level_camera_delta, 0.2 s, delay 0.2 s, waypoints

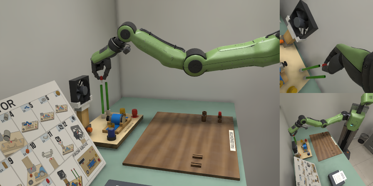R -168 219 1068, -8 93 37, -100 -5 -7, 1, tips 16 36 125, 17 58 125, 7 45 63, -10 43 55. Base. Camera 428, -1 27 96, 100 3 0

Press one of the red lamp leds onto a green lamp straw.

R497505500502495497501t502517494i502485494m500500500r500499501 B500500500
